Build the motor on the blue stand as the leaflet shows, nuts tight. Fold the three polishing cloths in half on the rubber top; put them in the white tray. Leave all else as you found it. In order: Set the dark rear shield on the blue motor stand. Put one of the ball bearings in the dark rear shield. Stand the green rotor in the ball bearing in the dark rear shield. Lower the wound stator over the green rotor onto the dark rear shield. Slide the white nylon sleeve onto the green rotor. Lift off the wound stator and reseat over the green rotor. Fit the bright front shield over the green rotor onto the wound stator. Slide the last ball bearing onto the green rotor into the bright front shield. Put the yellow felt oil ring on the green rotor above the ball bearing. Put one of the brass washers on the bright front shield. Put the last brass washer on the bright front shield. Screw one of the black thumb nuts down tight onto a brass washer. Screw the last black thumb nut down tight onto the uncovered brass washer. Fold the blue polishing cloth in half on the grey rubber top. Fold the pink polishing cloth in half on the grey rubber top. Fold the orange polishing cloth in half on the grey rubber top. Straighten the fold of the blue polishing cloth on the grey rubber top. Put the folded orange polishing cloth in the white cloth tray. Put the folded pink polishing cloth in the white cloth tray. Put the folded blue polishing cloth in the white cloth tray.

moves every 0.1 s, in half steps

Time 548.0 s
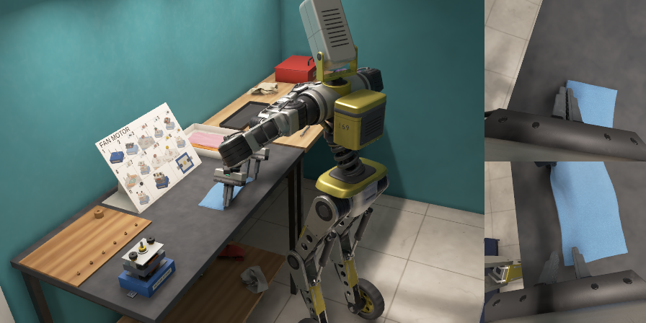C528 R489740654479591463409496542026e549682727 L467742610480591463409497542002e481663565

R500512500
R500508500
R498506500500500500503
R498504502
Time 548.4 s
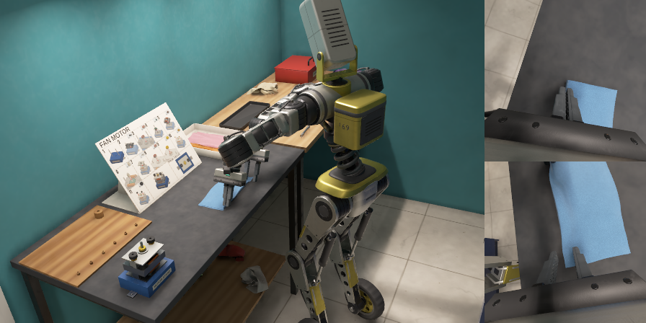C528 R489742654479591463409496542029e550683727 L467742610480591463409497542002e481663565

R498502502500500498504
R496502502
R496502502500500500503
R496502504
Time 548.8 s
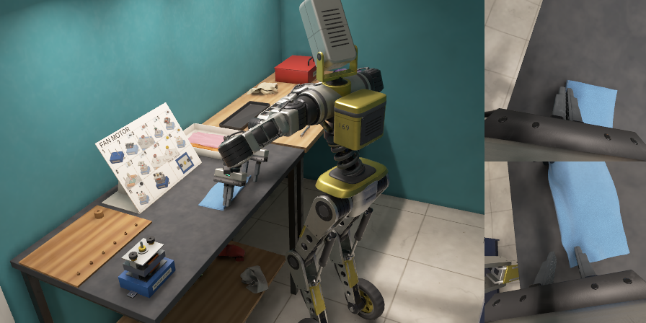C528 R489742654480591463409497542036e549683726 L467742610480591463409497542002e481663565

R496502504
hold
hold
hold
R496502502502500500494
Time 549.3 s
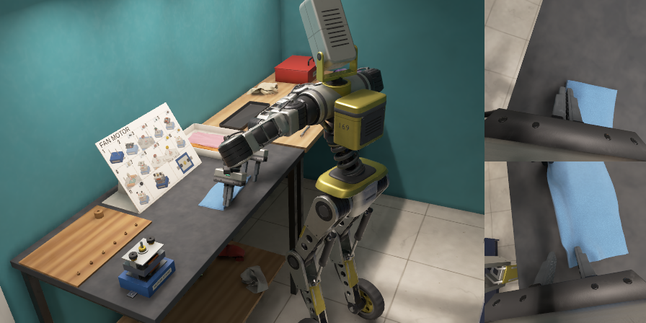C528 R488742654480591463409496542036e549683726 L467742610480591463409497542002e481663565

R494502503502500500488
R492500503
R492500503500500500483
R494500503
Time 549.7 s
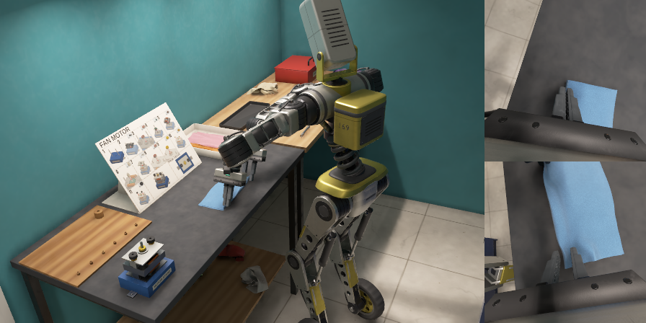C528 R486742655479591464409496542019e549683726 L467742610480591463409497542002e481663565

R496500502
hold
hold
R500502500500500500494
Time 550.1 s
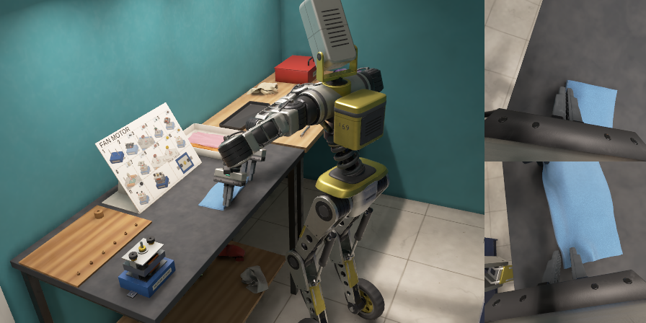C528 R486742656479591464409496541013e549683725 L467742610480591463409497542002e481663565

hold
R500500500500500500494
R500500500500500498494
R500500500500500500495
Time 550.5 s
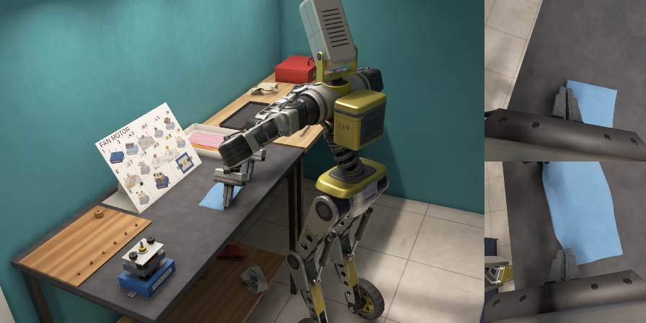C528 R486742656480591464409497541002e549683725 L467742610480591463409497542002e481663565

hold
hold
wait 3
R500498500 L500496500
R500494500 L500494500
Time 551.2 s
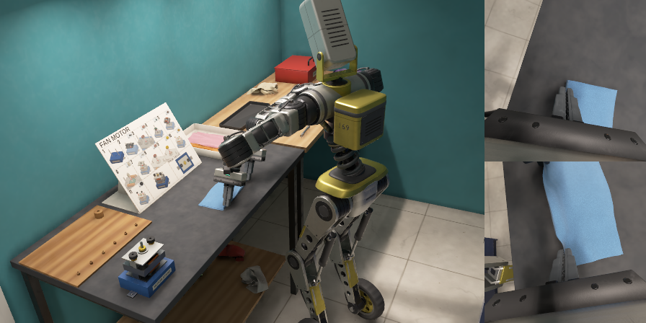C528 R486742655479591463409496541002e549683726 L467741610480591463409497542002e481663565

R498492500 L498494500
R498492500 L498492502
R498490502 L496488502
R496486504 L496486502
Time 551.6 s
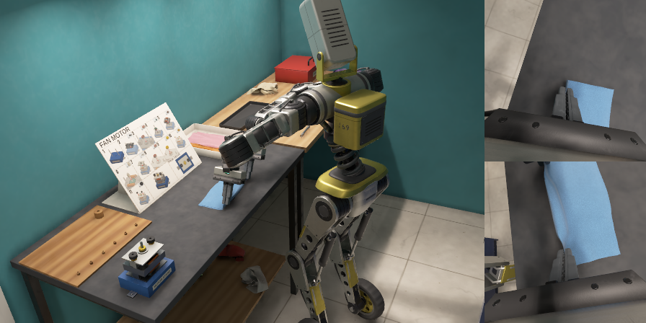C528 R486740655479591463409496541002e549682726 L466740611480591463409497542002e482662564

R494480505 L494482503
R490474505 L489474507
R485464507 L483464511
R481454512 L477454516500500502500
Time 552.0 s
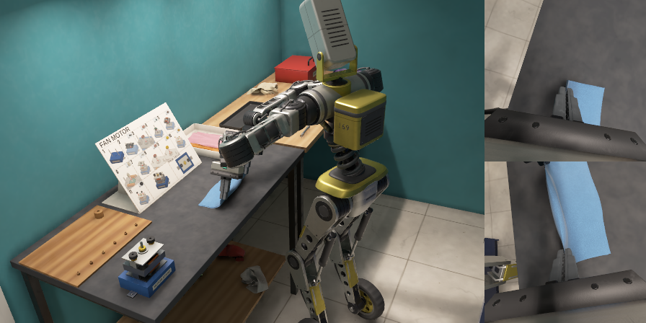C528 R484735657479591463409496541002e548679726 L464735612480591463409497542002e482662564

R478442520500502502500 L472444522500502504500
R476436526500504506500 L469436530500504506500
R477432530499506508500 L467432533499506508500
R479434530499506508500 L469434536499506510500
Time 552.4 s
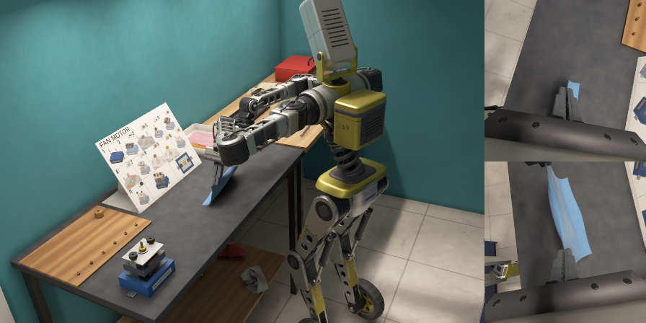C528 R479720662475590464410493544002e548672729 L457720618475590464410493544002e479662567

R489440535499510508500 L474442544499510510500
R503450540499516508500 L480450555499514508500
R516460545502520506500 L489460561500518506500
R526468546502520506500 L495468566502522506500
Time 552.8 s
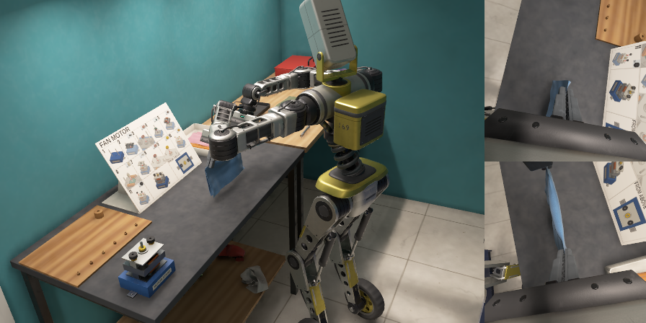C528 R479709671466588467416488553002e552666736 L453709629467588467416488553002e471661576

R530474545502522506500 L496474568502524506500
R530476545500522504500 L498476570502522506500
R528476544502522504500 L500476570502522506500e469478556
R528476544502524504500 L500474570502524504500
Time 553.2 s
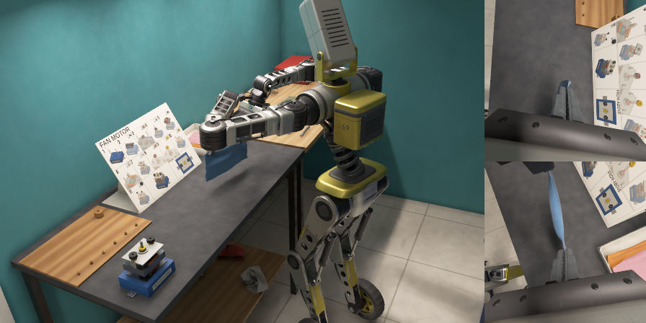C528 R485703681458587474427484566002e559662746 L453703645458587474427484566002e463657588

R529476542502524504500 L500474570502524504500
R526476544502522504500 L500478572504524504500
R524478544502522504500 L500480574503524506500
R523482544504524504500 L498482576503524506500
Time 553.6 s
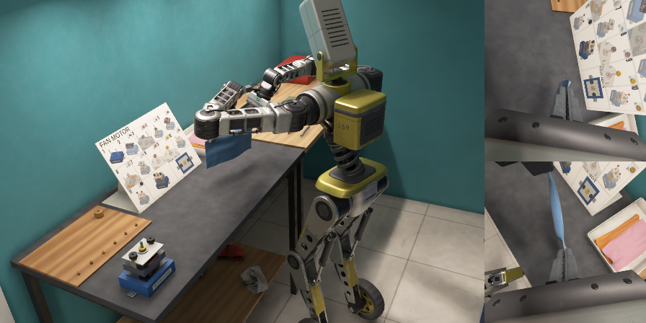C528 R491698690451585483440481578002e567658753 L453698660451586484440481578002e458653601

R521486544504524504500 L496486578504524504500
R517490541504524504500 L494490578504524504500
R513492541504526504500 L493492580503524506500
R511496543504526504500 L493494582503526506500e496486552
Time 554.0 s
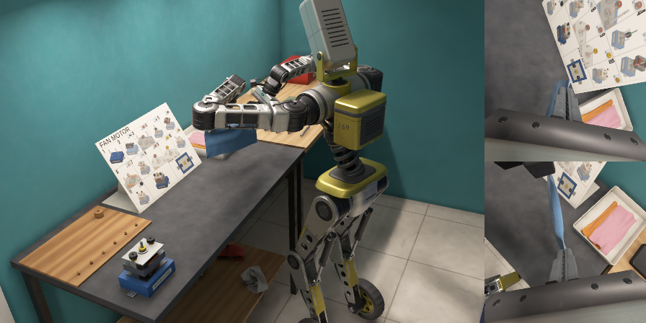C528 R495695700446584495456477587002e572656757 L452695678446584495456477587002e456651613

R509498543504524504500 L491496582504526504500
R509498543504524504500 L491498582506526504500
R507498543506526504500 L491500584506526504500
R505500541506526502500 L493498584506526504500
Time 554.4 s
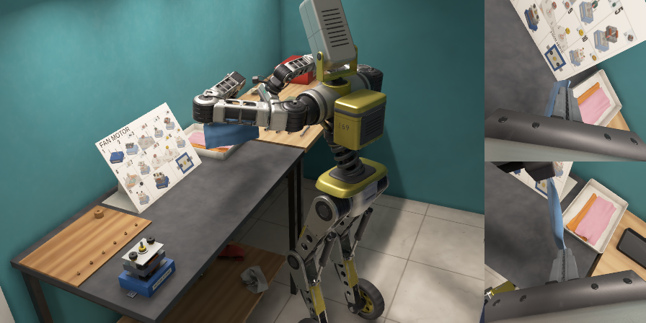C528 R497695709443582508474473593002e576655759 L450695696443582508474473593002e456650624

R503500540506526502500 L495498584506526502500
R501498540506526504500 L495498584506526502500
R499498540506524504500 L493500582506526504500
R497500542506524502500 L491500582508526505500e507496537
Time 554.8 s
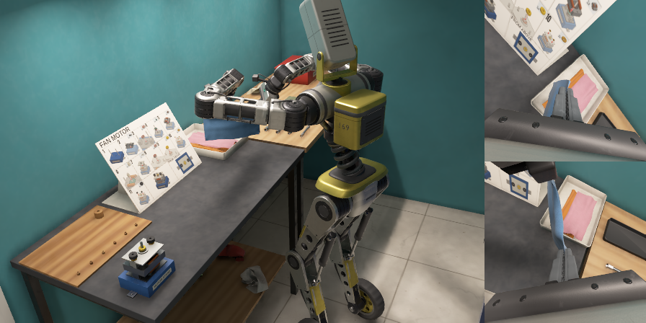C528 R497695718444580522493469595002e577654759 L449695714444580521493470595002e457650634

R491500539506526502500 L489500581508524503500
R485502537506526502500 L485500581508524503500
R477504536508524503500 L479504581508526501500
R471504536508524501500 L476504578508526501500
